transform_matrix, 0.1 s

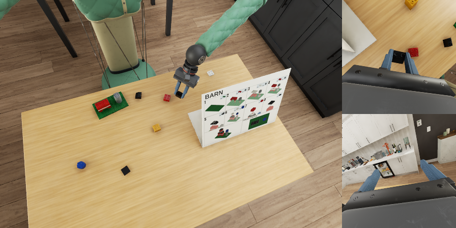R 688 -380 677, 99 15 -7, 14 -98 -14, 110. L 652 155 72, 29 -40 -87, -81 -59 0, 31. Camera 1038 -111 857, -35 21 -91, 39 92 6
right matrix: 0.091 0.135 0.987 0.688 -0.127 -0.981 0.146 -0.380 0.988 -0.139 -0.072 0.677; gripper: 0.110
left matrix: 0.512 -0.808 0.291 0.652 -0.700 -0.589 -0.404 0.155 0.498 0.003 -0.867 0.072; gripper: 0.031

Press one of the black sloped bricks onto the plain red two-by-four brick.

right matrix: 0.090 0.136 0.987 0.689 -0.127 -0.981 0.147 -0.381 0.988 -0.139 -0.071 0.677
left matrix: 0.453 -0.854 0.255 0.645 -0.741 -0.520 -0.425 0.098 0.495 0.003 -0.869 0.080; gripper: 0.019
